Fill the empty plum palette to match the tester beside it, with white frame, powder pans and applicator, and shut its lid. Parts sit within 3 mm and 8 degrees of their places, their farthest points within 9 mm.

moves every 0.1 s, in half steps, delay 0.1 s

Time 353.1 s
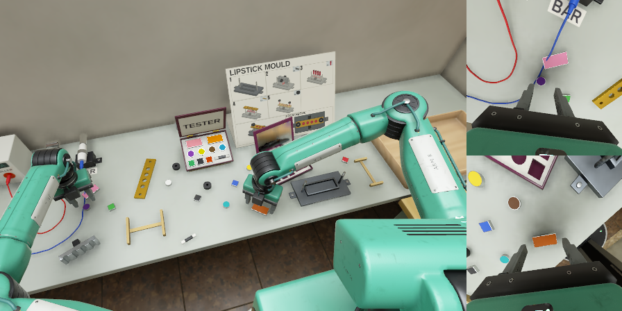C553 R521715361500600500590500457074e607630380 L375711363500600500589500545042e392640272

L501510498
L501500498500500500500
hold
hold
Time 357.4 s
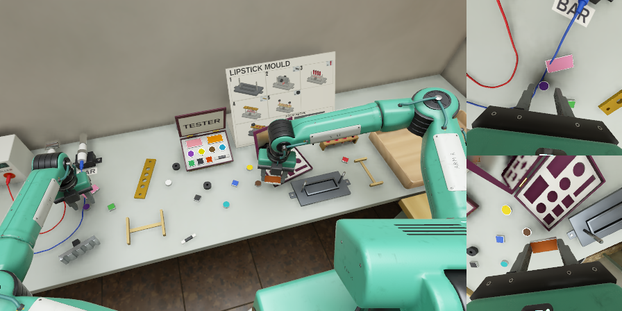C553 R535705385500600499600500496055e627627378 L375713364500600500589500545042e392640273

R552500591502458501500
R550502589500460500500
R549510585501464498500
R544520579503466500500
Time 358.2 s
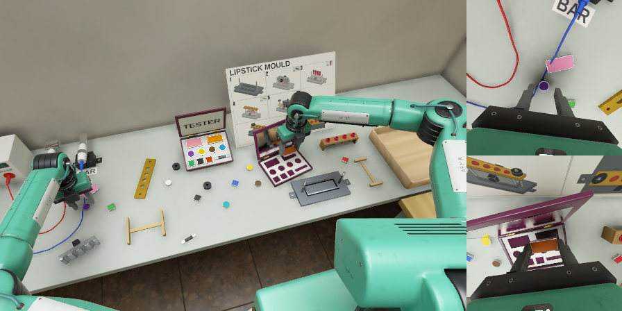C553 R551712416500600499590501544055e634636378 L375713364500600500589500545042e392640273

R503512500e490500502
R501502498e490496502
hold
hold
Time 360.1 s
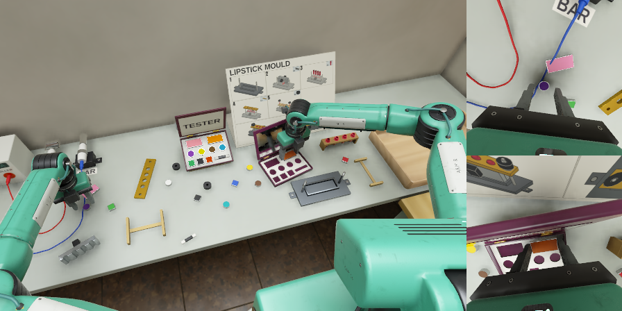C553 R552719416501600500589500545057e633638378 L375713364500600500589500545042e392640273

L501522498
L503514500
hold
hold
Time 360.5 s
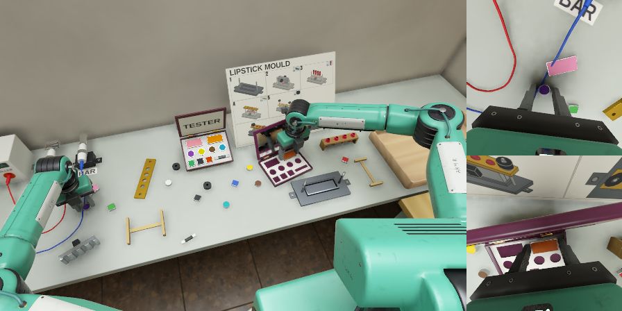C553 R552719416501600499589500545059e633638378 L375718364501600500589500545034e393642274

L501498498500500503486
L501498498
L503496500500500500500
hold
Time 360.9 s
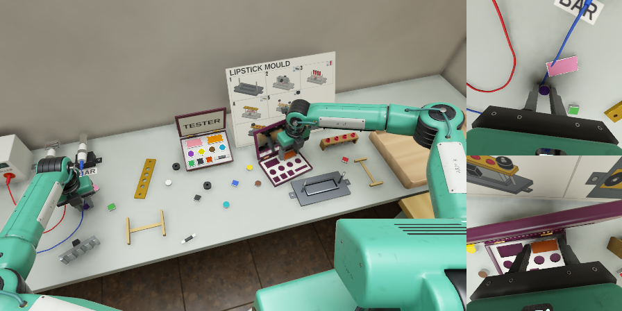C553 R552719416501600500589500545059e633638378 L375718364499600500589501545023e393641274

hold
L503498497500500500497
hold
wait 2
R504484498 L503480500
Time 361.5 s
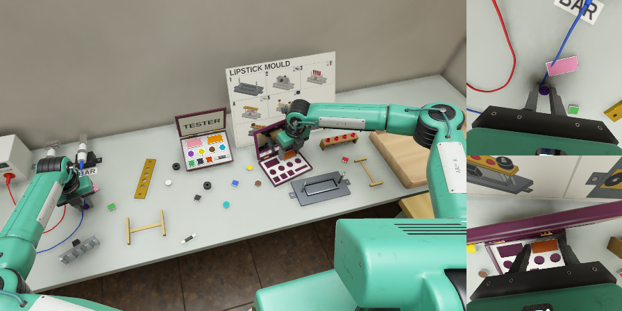C553 R552719416501600500589500545059e633638378 L375718364500600500589500545023e393642274

R507468498500500500484 L510462501
R518450497 L530446504
R534440494 L555440509
R555438491 L581448516
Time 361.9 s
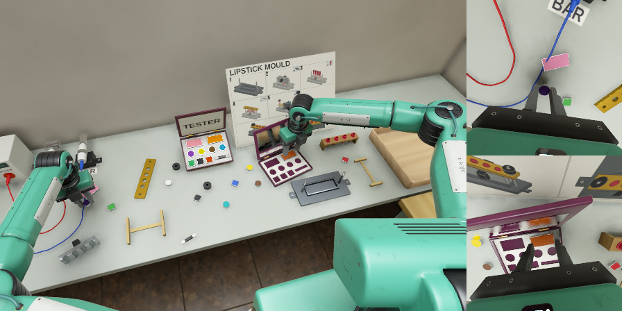C553 R555710416501600500589500545043e638634377 L381709365500600500589500545023e392639273

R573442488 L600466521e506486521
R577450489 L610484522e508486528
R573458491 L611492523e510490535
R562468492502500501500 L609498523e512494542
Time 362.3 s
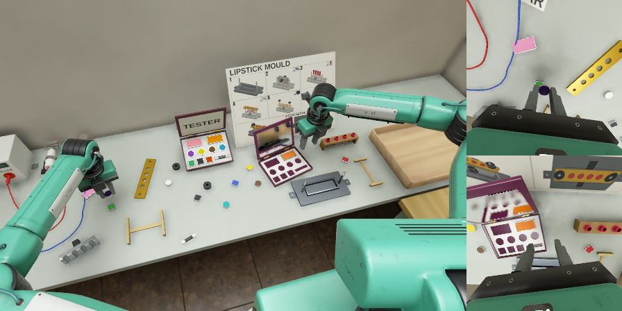C553 R570700414500600500589500545043e652629371 L403704369500600500589501545023e394636277

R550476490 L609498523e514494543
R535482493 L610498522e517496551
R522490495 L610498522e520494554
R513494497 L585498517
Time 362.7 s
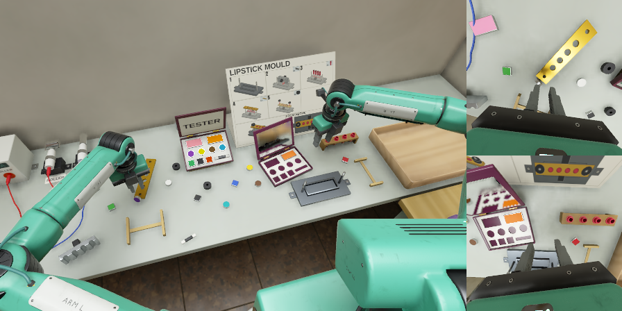C553 R578696413500600500589500545043e659628367 L425704374499600499589501545020e397635287

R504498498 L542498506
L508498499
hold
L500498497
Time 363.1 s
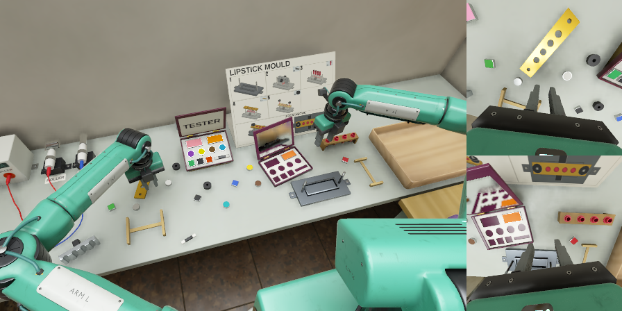C553 R578696413500600500589500545043e659628367 L431704375500600499589500545020e398634289

R497498497 L498498496503502503518
R483500496 L492500491510504506500
R461502491 L484502484516506509500
R436504486 L480504480524508509500
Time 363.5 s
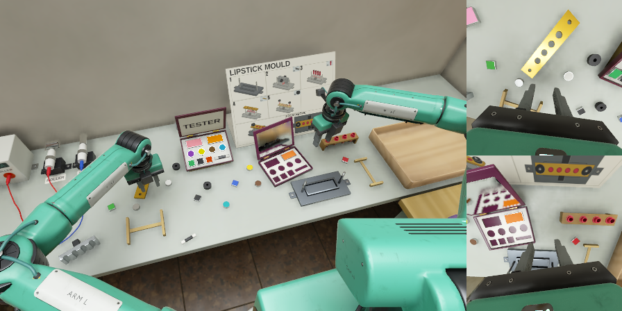C553 R575696412500600500589500545043e656628369 L429705374496600506590501543038e396635285

R419506484 L480504480525508511500
R408506483 L480506480528510510500
R402506483e415498530 L481506482531512513500
R399508480e406498528 L481504482534512513500
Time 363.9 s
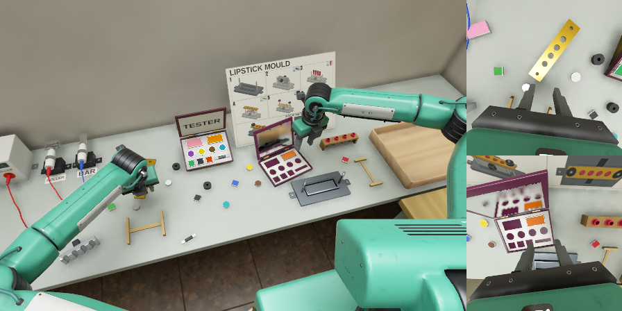C553 R555698409500600500589500545043e641628375 L424706370489596527593501536038e392637272

R399506480 L484504482532512511500
R402508480 L484506482534510510500
R403510482 L484508484534510510500
R403516482 L486510483532512509500
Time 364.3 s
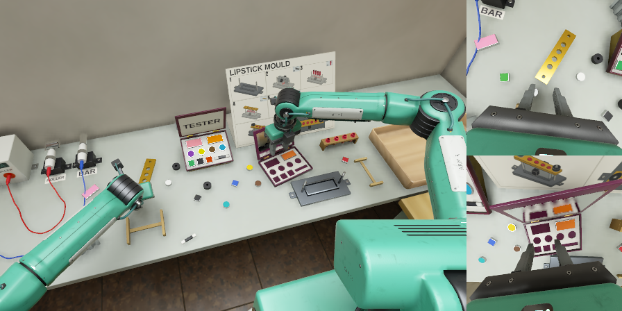C553 R534700405500600500589500545043e622629379 L420708367485585550596500529038e390641257

R408524483 L487514484529510509500
R419538484 L490518487526508506500
R438546490e432526500 L494520492522508505500
R461550493 L498518493515506504500
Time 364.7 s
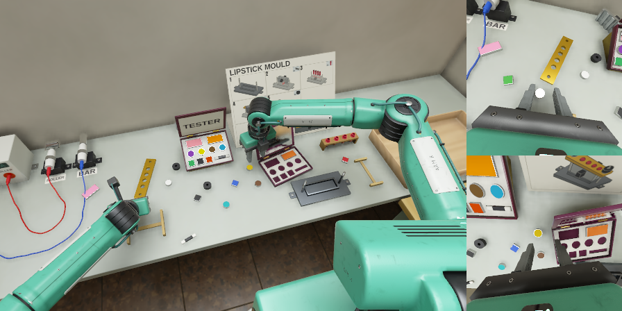C553 R516708402500600500589500545043e605634380 L417712364485573566597500523038e390645246

R483542496 L501512496509502502500
R495532496
R501518498
R501506498 L501498498
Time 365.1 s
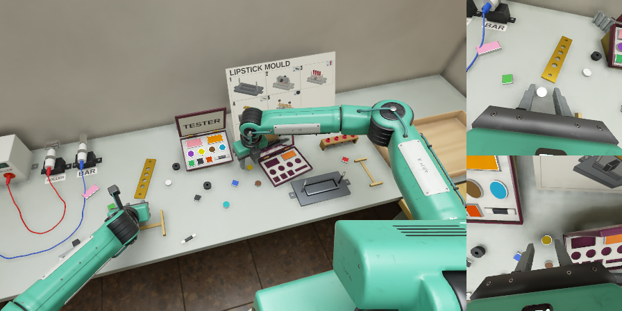C553 R513715402500600500589500545043e602638380 L417714364485571569598500522038e390646245

hold
hold
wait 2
R507510504497500500492 L500504500
R510522506 L496510502
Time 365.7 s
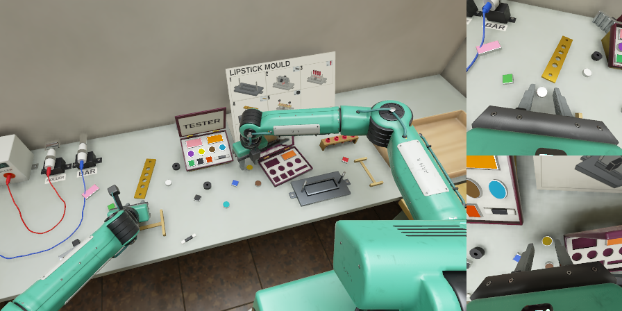C553 R513715402500600500589500545043e602638380 L417714364485571569598500522038e390646245

R510524503 L497512500
R506516500 L500510500500502500500
R504508498 L501506498
hold
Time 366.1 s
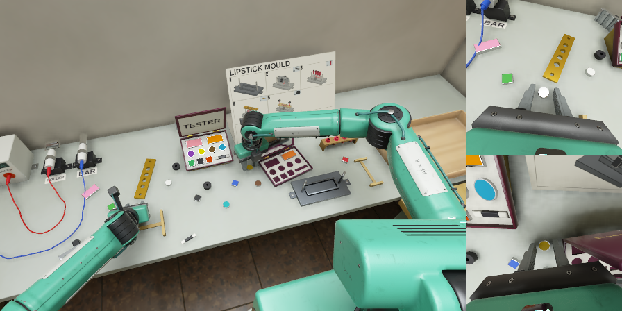C553 R514720403500600499589500545035e602641380 L416717365485571569598500521038e390646246

hold
R501498498500500500486 L503498497500500500483
hold
hold
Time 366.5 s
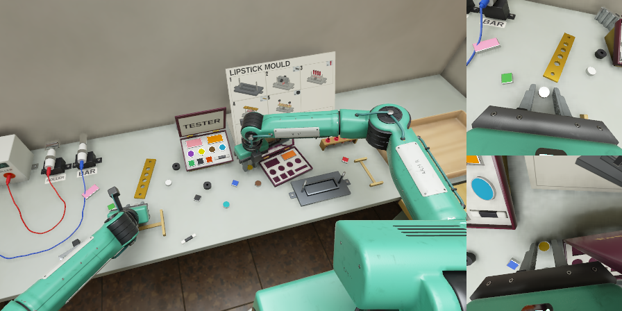C553 R514720403500600499589500545023e602641380 L416717364485571569598500521023e390646246

L503498500500500500496
R503498500502500501497
hold
R503498500500500500500
hold
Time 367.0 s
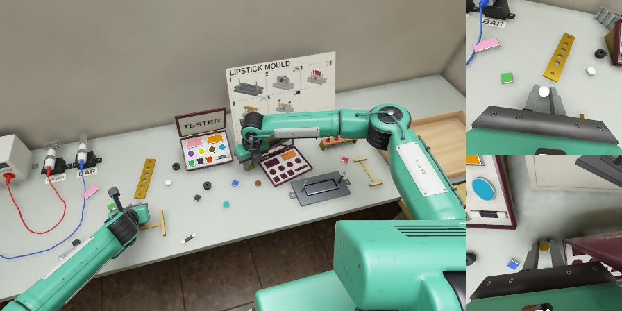C553 R514720403500600500589500545023e602641380 L416717364485571569598500521023e390646246

hold
hold
L501496498
L501492498497500500500
L501488498493500499500
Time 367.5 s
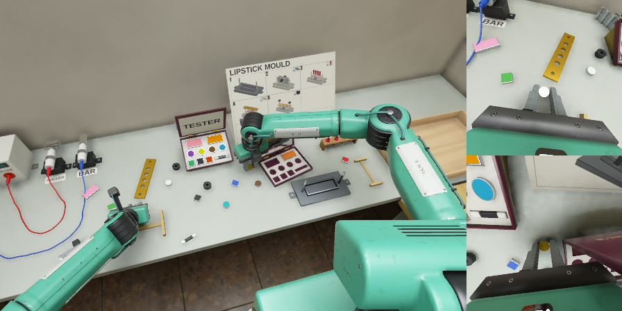C553 R514720403500600499589500545023e602641380 L416717364486571569598500521023e390646246

L503488500486500498500
L503492500481498497500
L502492501478498495500e497486531
L501494498475500495500e497484534
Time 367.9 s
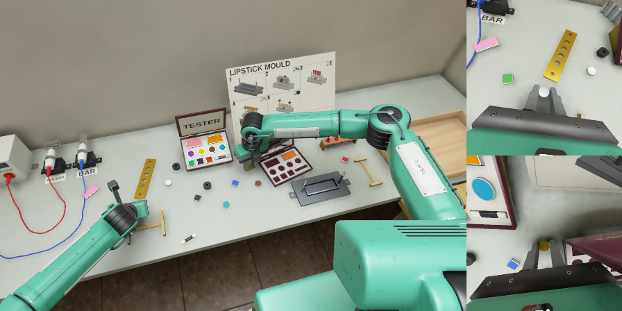C553 R514720403500600499589500545023e602641380 L416716365487580559598500522023e390644249

L501494498471500494500
R503498497 L503494497470500493500
L501494498468500494500
L501494498468500494500
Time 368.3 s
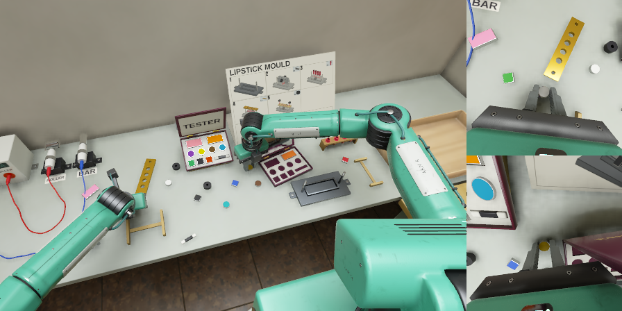C553 R514720403500600499589500545023e602641380 L416715364491591540598500521023e390641257

L503494500465500495500
L503492500464500493500e508482562
L503492500462500492500e512480567
L504494498462500492500e515484570
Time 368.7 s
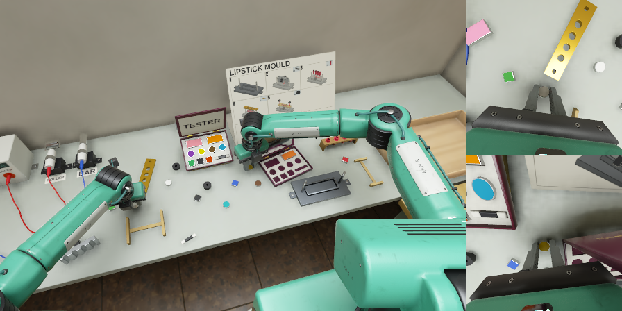C553 R514720403500600499589500545023e602641380 L416714365497599516598500521023e392638269

L504496498462500492500
L504498498464500493500
L503500497464500493500
L503502497464500493500
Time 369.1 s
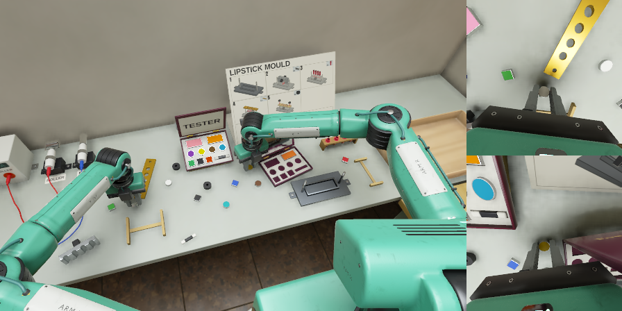C553 R514720403500600499589500545023e602641380 L417714364503599489598500521022e395636282

L501502498464498493500
L503502500464498493500
L503500500465500495500
L503502497467502493500
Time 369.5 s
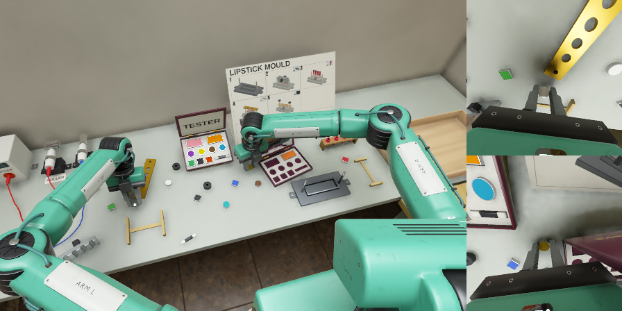C553 R514720403500600499589500545023e602641380 L417715365508593463598500521022e401638295

L503500497468500494500
L503502497470500496500
L501502498473500495500
L501502498474500494500e537516552
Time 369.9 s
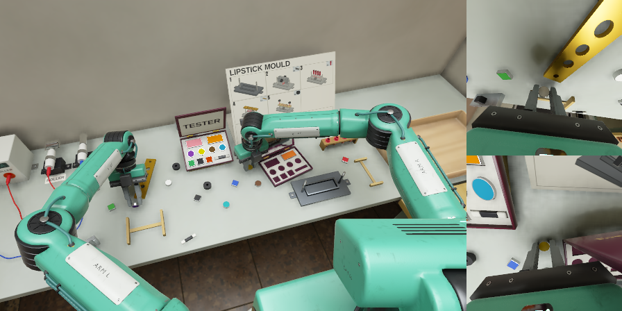C553 R514720403500600499589500545023e602641380 L417716364512582443598500521023e407641306

L501500498477500496500
L504500498481500497500
L503504497486500498500
L501506496491500498500
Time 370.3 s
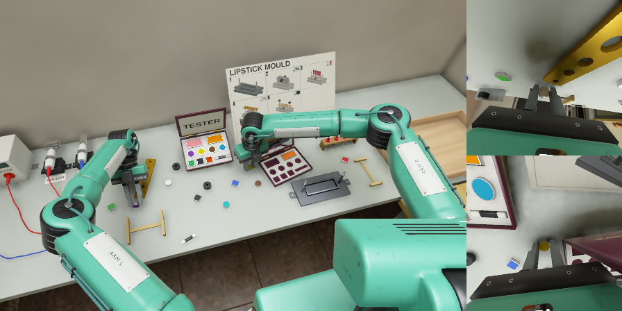C553 R515720403500600499589500545023e602641380 L417717364515572432598500521022e412644314

hold
hold
hold
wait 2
L501500498
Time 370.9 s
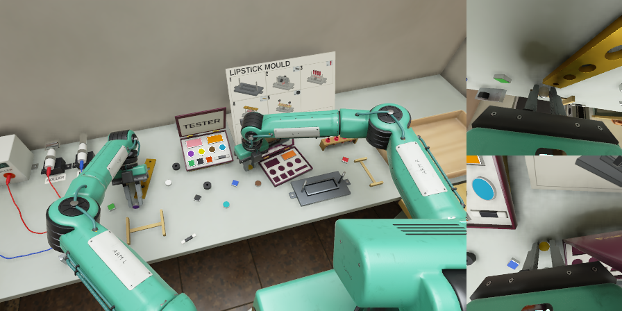C553 R514720403500600499589500545023e602641380 L417717364515571431598500521023e413645314

hold
hold
R503484500
R507468498 L501502498
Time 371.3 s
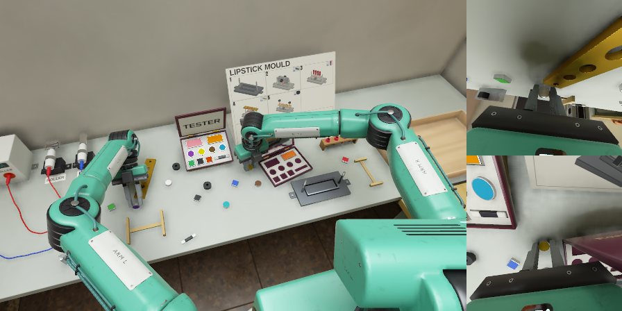C553 R515719403500600499589500545023e602640380 L417717364515571431598500521023e413645314

R523450498
R544444498 L501502498500500500514
R571454497
R592472496e583476497 L504500498
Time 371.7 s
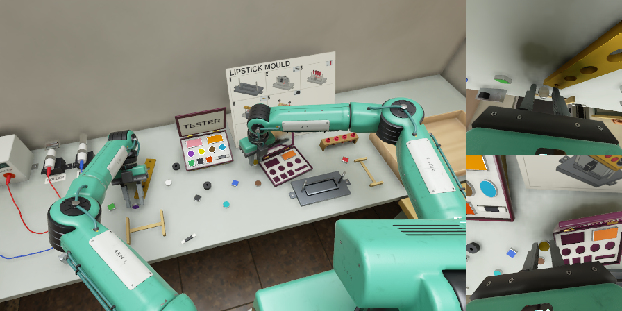C553 R523709403500600500589500545023e612634380 L416717364516570431598499521036e413646315

R598494496
R590508495 L504500498502500501500
R568524494 L503500497507500504500
R545532496498500499500 L503498497515500504500
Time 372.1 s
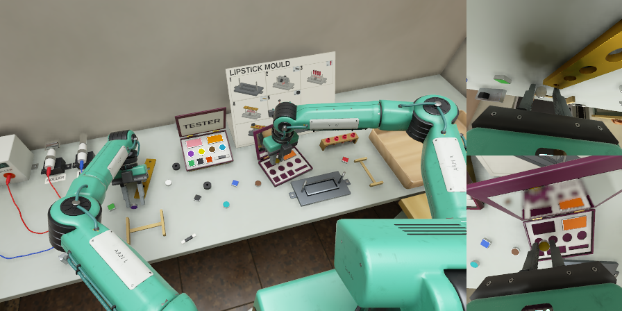C553 R541711402500600499589501545023e629633379 L417717364515572432598500521036e412645314

R523530498 L501498496519500503500
R510522498 L500496497520500504500
R504512498 L501496498523500506500
L503496497526500506500
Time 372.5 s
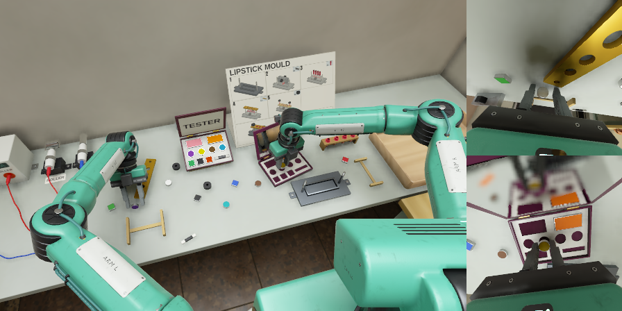C553 R544716402500600499589500545023e631636378 L417717364512582443598500521037e407641307

L503494497527500505500
L501494498529500506500
L501496498530500507500
L501496498530500507500
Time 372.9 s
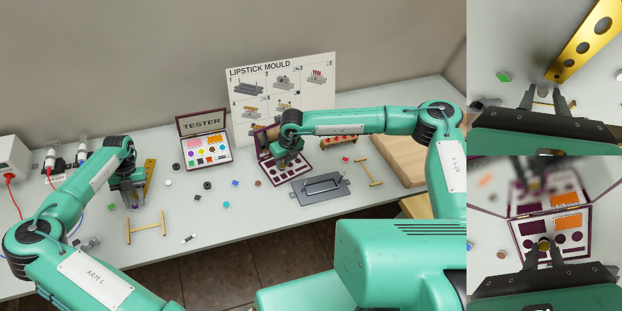C553 R544716402500600499589500545023e631636378 L417717364508592462598500521037e401639296

L503496497532500506500
L503496497533500507500
L503496497533500507500e480494446
L503496497533500507500
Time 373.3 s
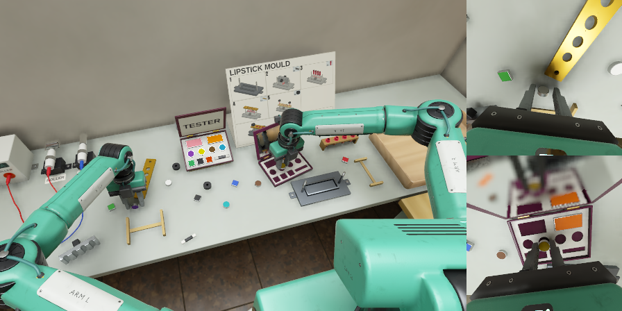C553 R544716402500600499589500545023e631636379 L417717364503599485598500521037e396637284

L503496497533500507500
L503498497536500507500
L501498498536500507500
L501498496533500507500
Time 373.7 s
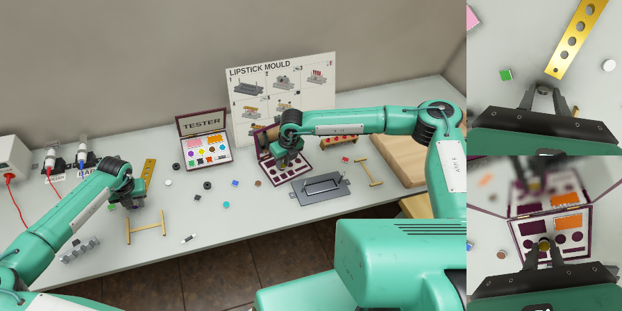C553 R544716402500600499589500545023e631636379 L417717363498599510598500521037e392638271

L503498497533500507500
L503498497533500507500
L501498498533500507500
L503498497533500507500
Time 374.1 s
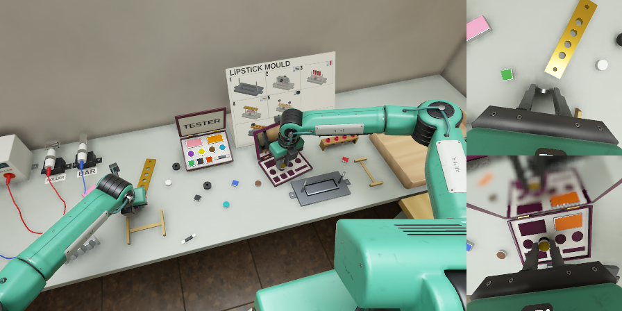C553 R544716402500600499589500545023e631636379 L416717363493594534598500522037e390641259

L503498497530500507500
L503498497529500506500
L503500497526502506500
L503498497526502506500
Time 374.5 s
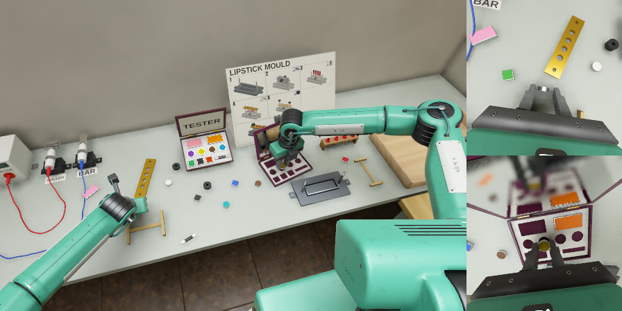C553 R544716402500600499589500545023e631636379 L416717363488584553598500521037e390643251

L503498497525500505500
L504498498523500504500
L501500498520500504500
L501500498516500503500
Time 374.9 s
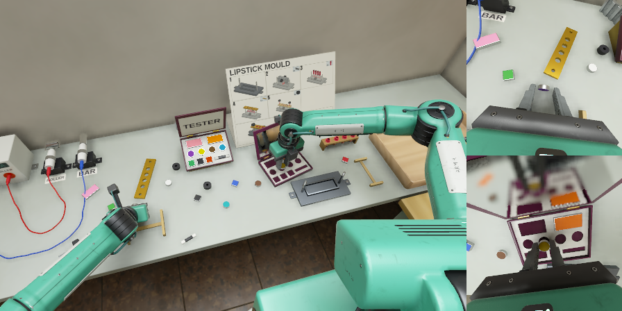C553 R544716402500600499589500545023e631636379 L416717363486574566598500521037e390645245

L501498498509500502500
hold
hold
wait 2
R501504498
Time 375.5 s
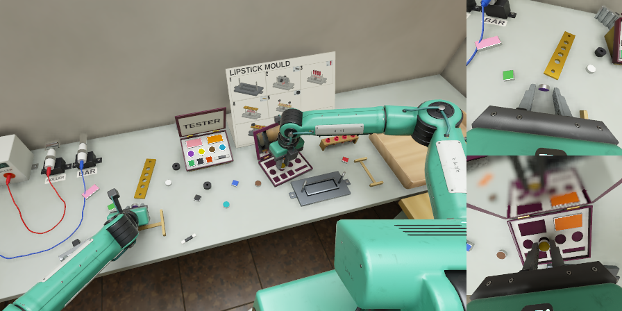C553 R544716402500600499589500545023e631636379 L416717363485571569598500521037e390646244

R500510500
R502512501
R503510500
R501506498
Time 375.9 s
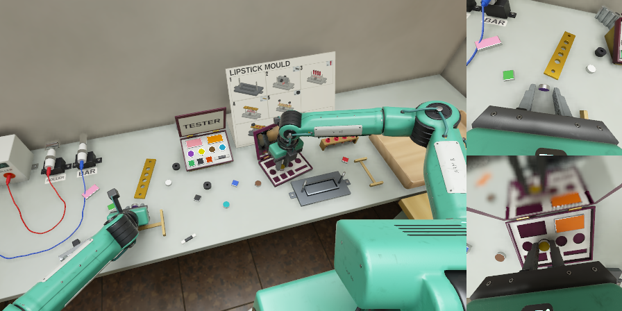C553 R544719402500600499589500545023e630637379 L416717363485571569598500521037e390646244

R501504498
R501502498
hold
hold
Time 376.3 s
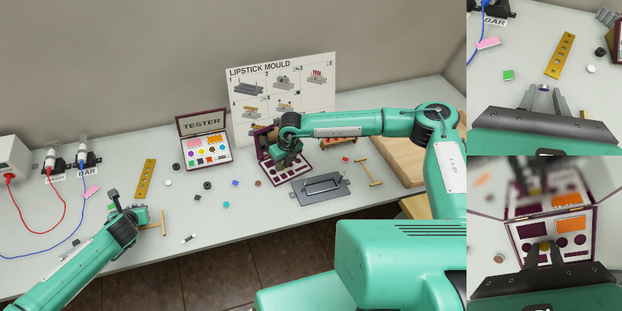C553 R544719402500600499589500545023e630638379 L416717363485571569598500521037e390646244

R503498500500498500504 L501498498
L500498497502500501484
hold
hold
L503498500500500500496
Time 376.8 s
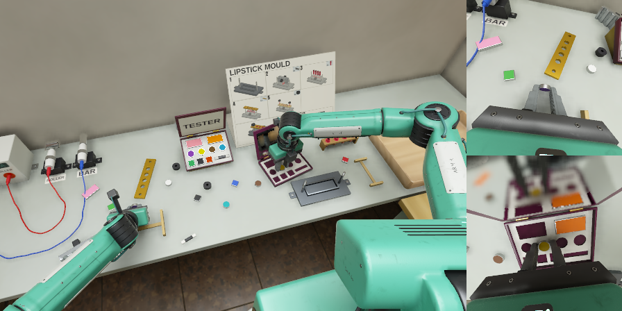C553 R544719402501600499589500546027e630638379 L416717362485571569598500521023e390646244

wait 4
L501496498
L501494498496500499500
L501490498491500498500
L503490500487500497500
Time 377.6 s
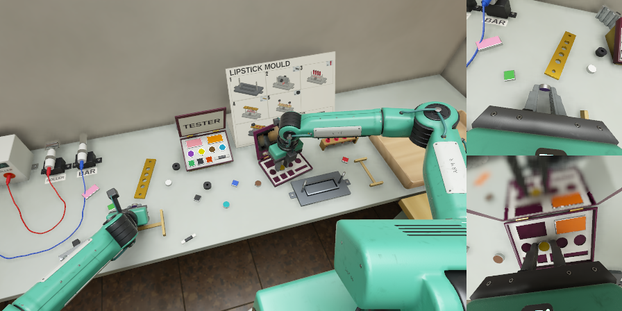C553 R544719402501600499589500546027e630638379 L416717363486573567598500521023e390645244

L501492498481500497500
Re498502499 L500494500477500496500e499486533
L501494498474500494500
L503492500473500495500
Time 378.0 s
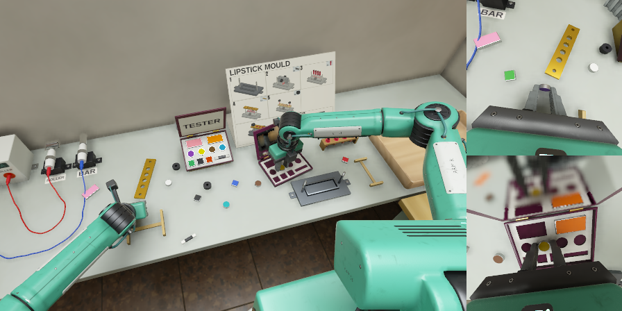C553 R544719402500600499589500546027e630638379 L416716363488583555598500521023e390643249

L501494498471500494500
L501494498468498494500
L503494500467500493500
L504494498464500493500
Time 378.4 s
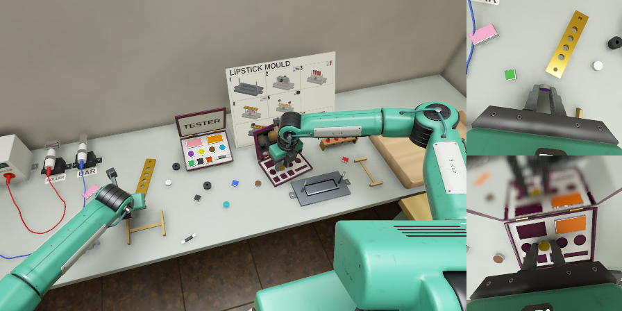C553 R544719402501600499589500546027e630638379 L416715363493594535598500521023e390640258

L504494498464500493500
L504494498464500493500
L504496498464500493500
L504498498464500493500
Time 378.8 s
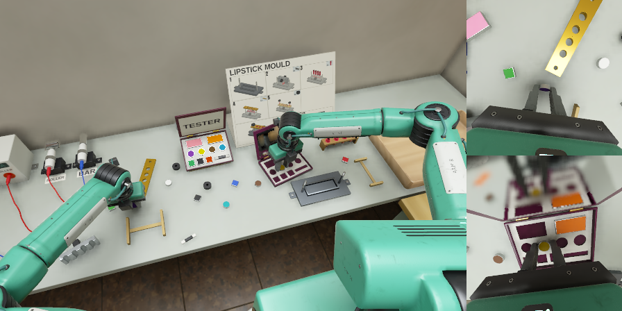C553 R544719402501600499589500546027e630638379 L416714363498600509598500521023e392638270

L504500498462500492500
L503500497462498492500e520490569
L503500497464498493500
L503500497464500493500
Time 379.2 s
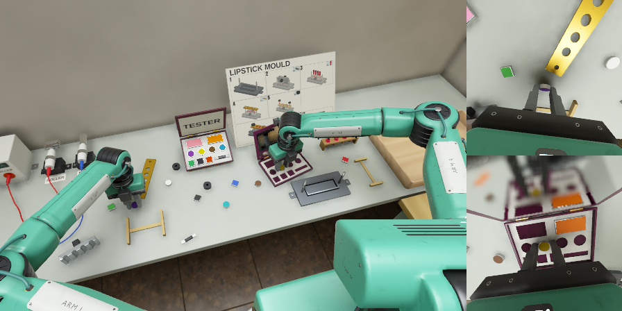C553 R544719402501600499589500546027e630638379 L417715362504598481598500522023e396636284

R503500497 L504502498464500493500
L503502500467500493500
L503500500468500494500
L503500497468500494500
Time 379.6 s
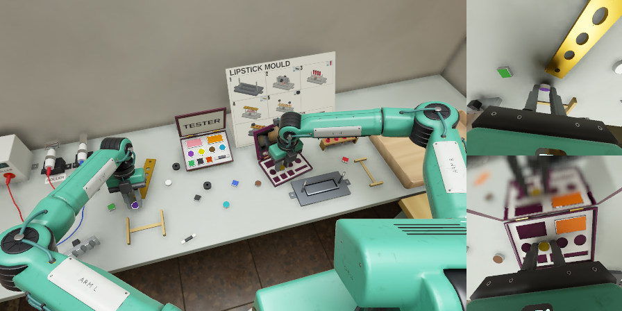C553 R544719402501600499589500546027e630638379 L417715362509590458598500521023e401638297

L503500497471500494500
L501502498473500495500
L501502498474500497500
L503502497477500496500
